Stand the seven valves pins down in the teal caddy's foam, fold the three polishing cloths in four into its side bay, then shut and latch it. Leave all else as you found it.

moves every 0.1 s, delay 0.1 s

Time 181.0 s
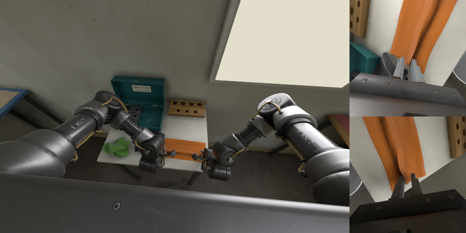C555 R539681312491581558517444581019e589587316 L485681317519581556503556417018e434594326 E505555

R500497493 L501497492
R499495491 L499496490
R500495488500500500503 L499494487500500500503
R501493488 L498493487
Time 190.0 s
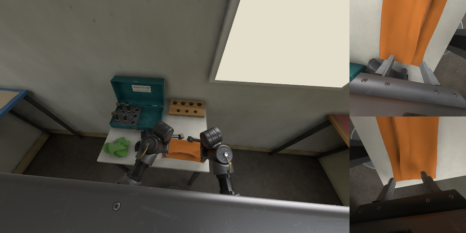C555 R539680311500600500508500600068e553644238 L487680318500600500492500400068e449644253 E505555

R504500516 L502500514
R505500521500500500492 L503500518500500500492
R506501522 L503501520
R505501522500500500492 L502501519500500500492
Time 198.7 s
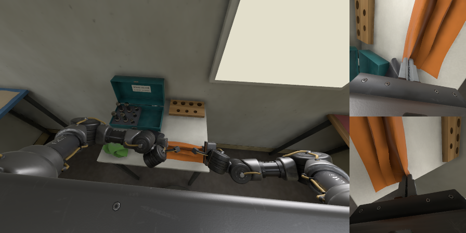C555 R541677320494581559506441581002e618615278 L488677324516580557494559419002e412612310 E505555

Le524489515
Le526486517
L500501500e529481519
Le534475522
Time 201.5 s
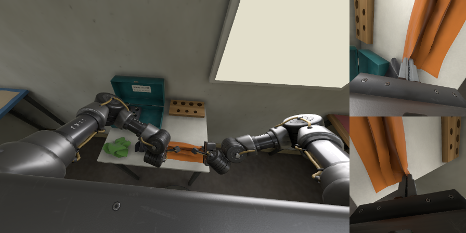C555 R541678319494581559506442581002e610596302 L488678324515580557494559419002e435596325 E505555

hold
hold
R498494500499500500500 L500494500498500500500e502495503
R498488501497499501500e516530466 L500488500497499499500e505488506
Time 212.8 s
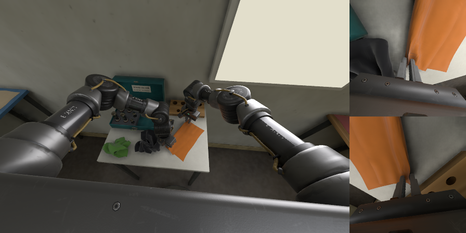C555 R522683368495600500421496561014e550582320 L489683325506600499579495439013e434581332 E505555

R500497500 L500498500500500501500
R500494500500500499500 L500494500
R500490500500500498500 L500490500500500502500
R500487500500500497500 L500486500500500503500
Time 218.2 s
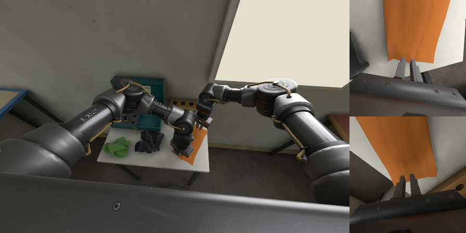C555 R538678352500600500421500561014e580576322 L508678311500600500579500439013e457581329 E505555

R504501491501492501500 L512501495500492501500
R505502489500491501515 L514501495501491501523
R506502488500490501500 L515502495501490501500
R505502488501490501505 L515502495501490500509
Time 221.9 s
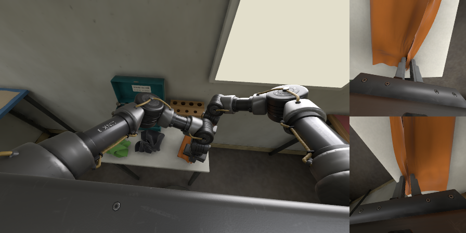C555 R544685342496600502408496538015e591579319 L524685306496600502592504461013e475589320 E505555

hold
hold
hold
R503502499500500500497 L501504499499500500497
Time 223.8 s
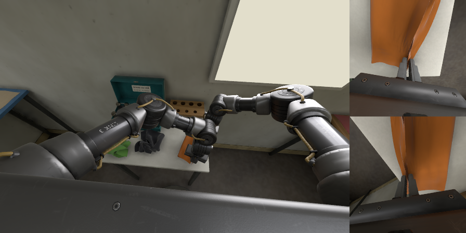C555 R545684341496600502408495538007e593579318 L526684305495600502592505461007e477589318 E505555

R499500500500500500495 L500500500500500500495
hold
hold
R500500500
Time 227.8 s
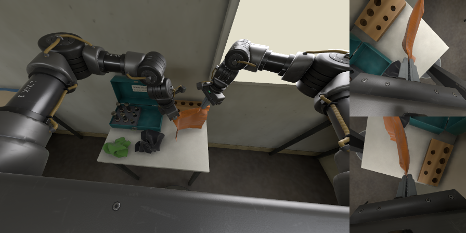C555 R536631357474597500462490592002e601552320 L499631341524597510538501407003e424550336 E505555

R501498504503515501500 L496497525506515501500e496491499
R501498504503515501500 L497497525506515501500
R501497504503514502500 L497497525506514501500
R501496504503514502500 L498497524505514501500
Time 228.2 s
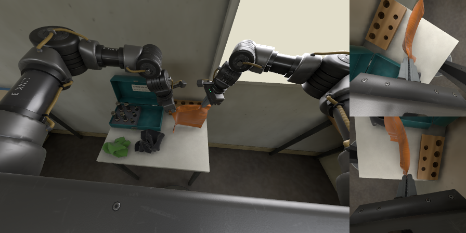C555 R537629359474596509482486597002e604553319 L498629351524596513518508402003e423546336 E505555

R501499503502514501500 L497499523505514501500
R500499503502513501500 L498499522505513501500
R501499503503512501500 L498499520505512501500
R501498503503511501500 L498498518504511501500
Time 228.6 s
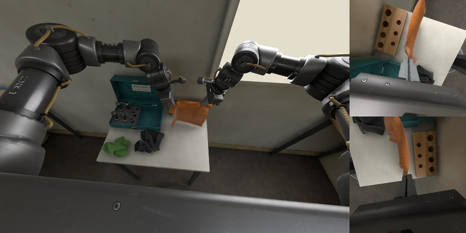C555 R537628360474595517500483598002e606554318 L497628361526596514500515401003e422545336 E505555

R501498502502509501500 L499498516504510500500
R501498502501508501500 L499498513503508500500
R501499501501506500500 L499499510502506501500
R500500501501504500500 L499499506
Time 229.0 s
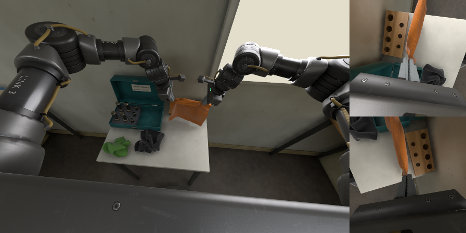C555 R537627361475594523514480597002e607554317 L496628367527595516486520403003e422544336 E505555

R500500500 L500500502501501500500
hold
hold
hold
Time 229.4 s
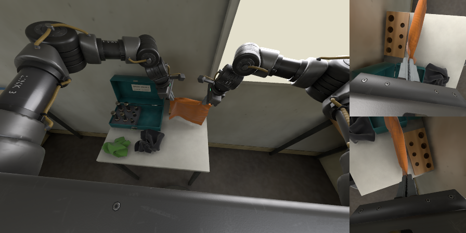C555 R537627361476594525517479596002e607555317 L496628368527595516484521404003e423544336 E505555

hold
hold
hold
hold
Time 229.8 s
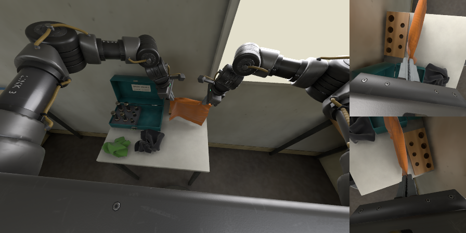C555 R538627361476594525517479596002e607555317 L496628368527595516484521404003e423544336 E505555

hold
hold
L500499500500501500500
hold
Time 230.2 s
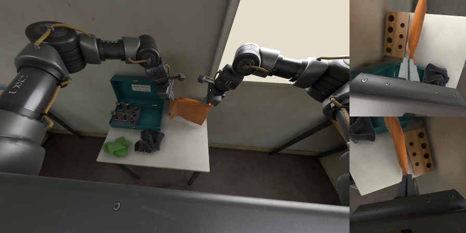C555 R538627361476594525517479596002e607555317 L496628368527595516484521404003e423544336 E505555

hold
hold
hold
hold
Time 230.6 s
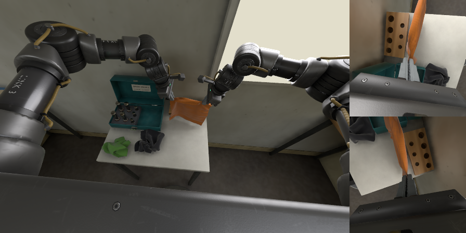C555 R538627361476594525517479596002e607555317 L496627368527595516483521404003e423544336 E505555

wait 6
R499502499 L499503499
R499505497 L499505497
R498508496499500500500 L498508496499500501500
R498508495 L498508495
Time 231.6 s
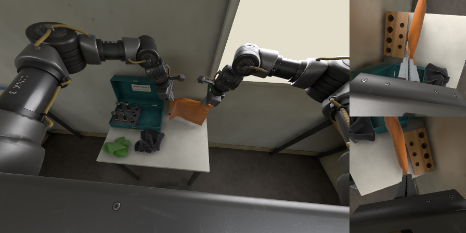C555 R537628361476594525517479596002e607555317 L496628368527595516483521404003e423545336 E505555

R498509495499500499500 L498510494
R498510494 L498511494500500501500
R497511493499500499500 L497511493
R497512492 L497511493499500501500
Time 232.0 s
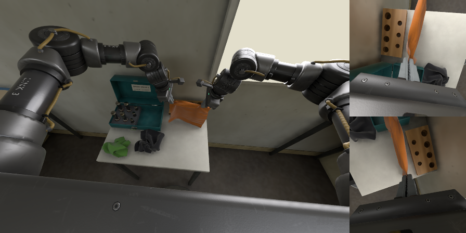C555 R537632359477594523517480597002e606557317 L495632366526595515483520403003e422547336 E505555

R497513491499501499500 L497512492499500501500
R498514489499501499500 L497514490499500501500
R497514487499501499500 L497515487499500501500e501506501
R497516485498500499500 L497516486499500501500
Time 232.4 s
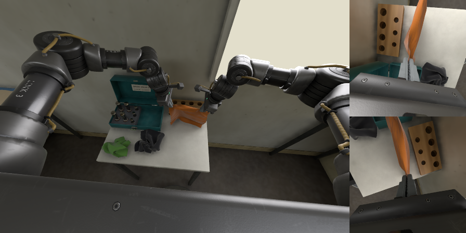C555 R536637356478595522517481597002e606561318 L494637363525596514483518403003e422550336 E505555

R496517483498501499500 L497517484499501502500
R497518483 L497518483
R497517482498501499500 L497517483499501502500
R497517483498501499500 L497517484
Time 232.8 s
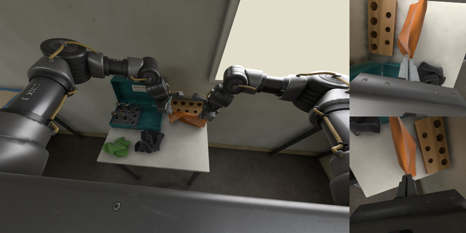C555 R534644350480596521518483597002e605566317 L493645357523596513482517403003e422554336 E505555

R497518482498501499500 L498518483498501502500
R498518482498501498500 L498518483498500502500
R498518481498501498500 L498518482498500503500
R498518481498501498500e493509500 L498518482499500503500
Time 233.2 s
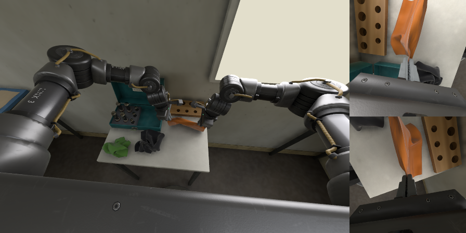C555 R533651343482597518519485597002e604571317 L492652351521597510481514403003e423559336 E505555

R497518481497501498500 L498518482499501503500
R497518481497501498500 L498518481499501503500
R498519481497501497500 L498518482498500503500
R498517482497501497500 L498518482498500503500
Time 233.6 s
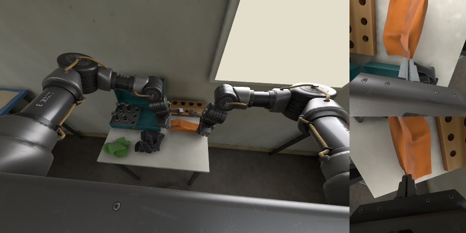C555 R532659335485598515519488597002e601575317 L492659344517598509480512403003e425564335 E505555

R498517482497501498500 L498517483498500503500
R498516483497501498500 L498516483498501503500
R499516483497501498500 L498515484498501503500
R499515484497500497500 L498515484498501503500e508508499
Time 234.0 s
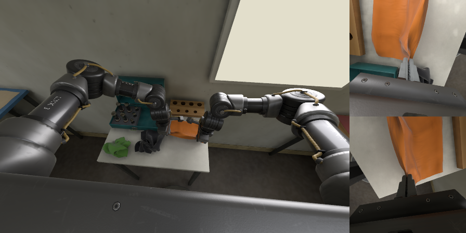C555 R532666328488599512520491598002e598580316 L491666337513599506480509402003e428569335 E505555

R498514484497500497500 L498515485498500503500e509507499
R498514484496501497500 L499514486498500503500
R499514485496501498500 L499514486498500503500
R499513485496501498500 L499513486498501503500
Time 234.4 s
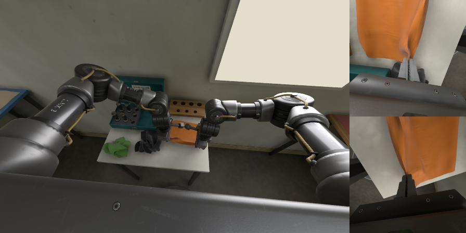C555 R531672322492599507521494598002e594584316 L490672331509600504479505402003e431573334 E505555

R499513485497501498500e491502502 L499513486498501503500
R499512486497501497500e487496506 L499512487498501503500
R499511487497500498500e489498504 L498511487498500503500
R498510488497500498500 L499510487498500502500
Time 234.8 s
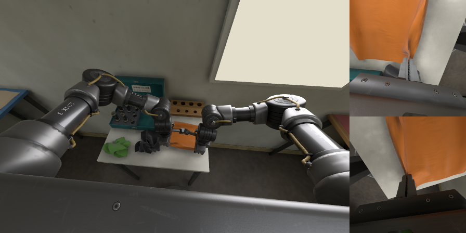C555 R531677316495600503522498598002e591586316 L490677326505600501478502402003e434577333 E505555

R499510488 L499509488499500502500
R499510488499500498500 L499510489
R499509489 L499510489500501502500
R499508490500500498500 L499509489
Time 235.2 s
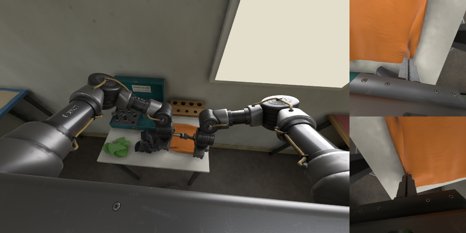C555 R530681312497600500522500598002e588588316 L490681321502600499478500402003e437580332 E505555

R499508490 L499508490500500501500
R499507490 L499507491501500501500
R499506492500500499500 L500505492
R500504493500500499510 L500504492500500501510
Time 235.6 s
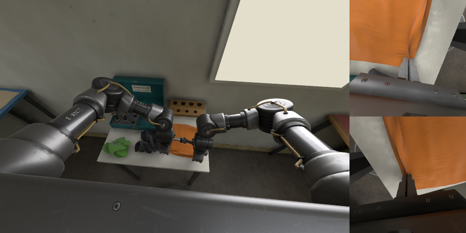C555 R530684308499600500522500598002e586591315 L489685317501600500478500402003e438583331 E505555

R500504493499500499506 L499504493499500501505
R499503495499500500503 L498504494499500500511
R499501496 L498503496
R499501497500500500506 L498502496500500500509
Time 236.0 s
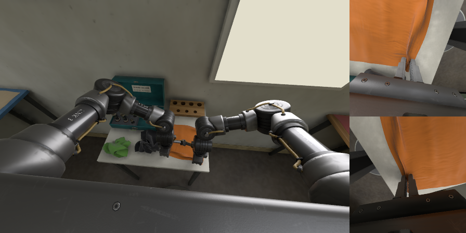C555 R530685306500600500522500598010e585592315 L489685315500600500478500402012e439584331 E505555

R499501497 L498502496
R499501497500500500505 L498502495500500500507
R499501496 L498502494
R499501496500500500505 L498502495499500500508
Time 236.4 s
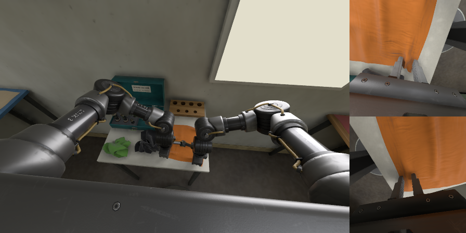C555 R529685305500600500522500598021e585593315 L489685313500600500478500402028e439585331 E505555

R499501496 L498502495
R499501497500500500506 L498502495500500500507
R500501497 L498502495
R500501497500500500505 L498502495500500500507
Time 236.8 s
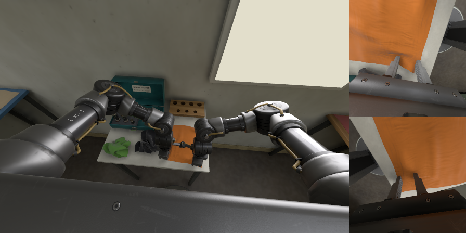C555 R529685303500600500522500598032e584593315 L488685311500600500478500402043e439585330 E505555

R500501497 L498502495
R499501497 L498502495
hold
L499502498
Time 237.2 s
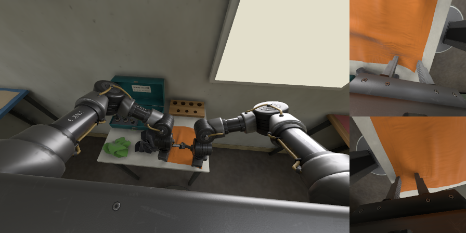C555 R529685302500600500522500598036e584594314 L488685310500600500478500403049e438586330 E505555

R500498501e498494504 L499499500
R501494503e497488507 L499495502
R501488505e496481510 L500489504
R500484505e497481509 L500485505
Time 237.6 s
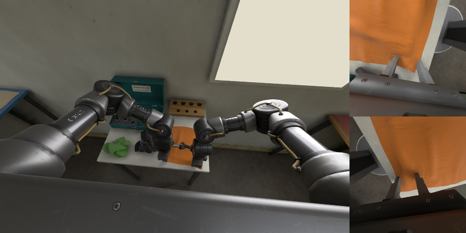C555 R529684302500600500522500598037e583591316 L488684310500600500478500402050e438585330 E505555

R500484505 L501484505
R500487503 L501487505
R500493503 L501492502
R500497501
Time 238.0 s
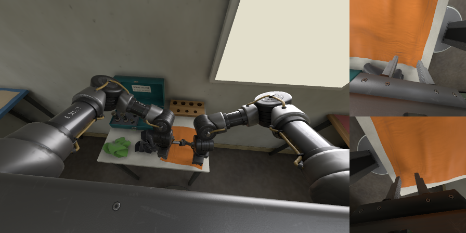C555 R529678304500600500522500598037e583586319 L488679312500600500478500402050e438581332 E505555

hold
hold
hold
R504501506 L500501507500499500497
R508501512 L501501513e500494502
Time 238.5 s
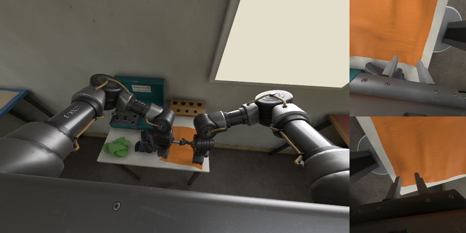C555 R529678304500600500522500598037e583585319 L488678312500600500478500402050e438580332 E505555

R513501518500499500500 L501501520
R515501520 L502500524500499500495
R516501522500498500500 L502501525
R516500523 L502500526500498500497
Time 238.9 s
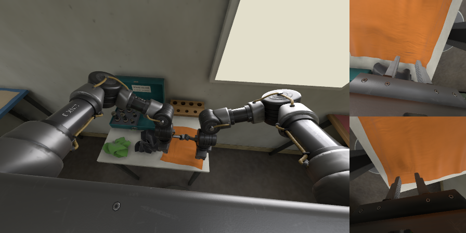C555 R534678311500600500521500598037e588583318 L488678320500600500479500402042e437578333 E505555

R515500522500499500500 L501501524
R514501519500499500500 L501501522500499500497
R511502514 L501502517
R507502510 L501502511501499500500
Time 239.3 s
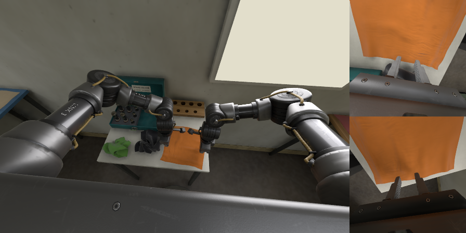C555 R540678319500600500519500598037e593581318 L489679329500600499481499402036e437577333 E505555

R503503505 L501503505
R501505501 L500505501
R500508499 L500508500500500500500
R500510500 L500510500
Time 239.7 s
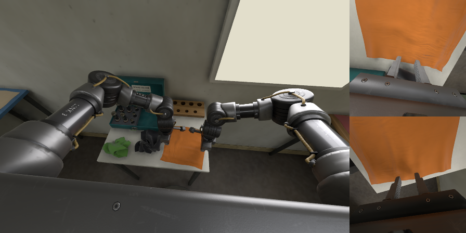C555 R541680321500600500519500598037e594581317 L489680331500600500482500402036e438578333 E505555

R500511500e496503500 L500511500
R500510500e497502500 L500510500
R500508500e498504499 L500508499
R500506500 L500506500
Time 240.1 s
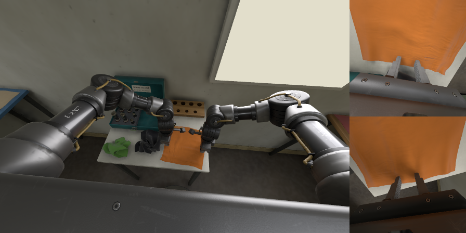C555 R541684321500600500519500598037e593583317 L489685331500600500482500402036e438581332 E505555

R500503500
hold
hold
R500501500500500500494 L499502500500500500495
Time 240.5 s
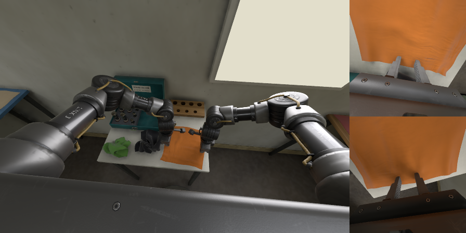C555 R541685322500600500519500598037e593584317 L489685331500600500482500402036e439581332 E505555

hold
hold
hold
hold
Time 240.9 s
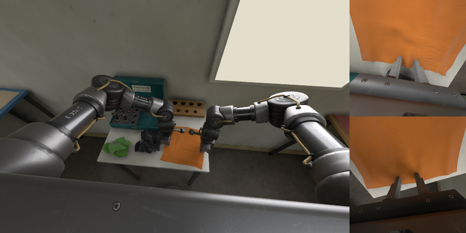C555 R541685321500600500519500598037e593584317 L489685331500600500482500402031e439581332 E505555

hold
hold
hold
R500501500500500500496 L500502500500500500496
hold
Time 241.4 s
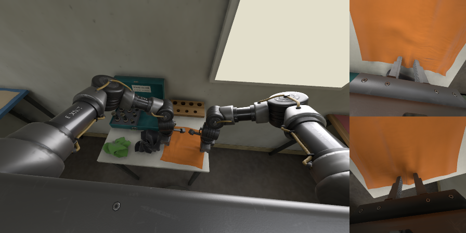C555 R541685321500600500519500598031e593584317 L489685331500600500482500402031e439581332 E505555

L499502500500500500495
L499502500
R500501500500500500495 L499502500500500500496
hold
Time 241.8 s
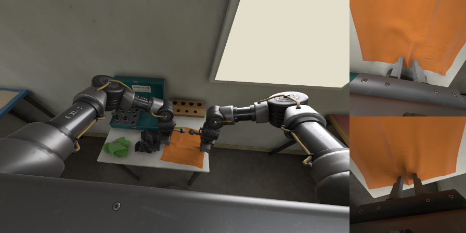C555 R541685321500600500519500598027e593584317 L489685331500600500482500402026e439581332 E505555

R500501500500500500496 L499502500500500500495
hold
R500501500500500500495 L499502500500500500496
hold
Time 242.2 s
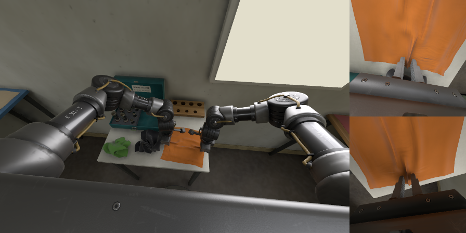C555 R541685321500600500519500598018e593584317 L489685331500600500482500402017e439581332 E505555

R501501500500500500497 L499502500500500500496
hold
R500501500500500500497
R500501500
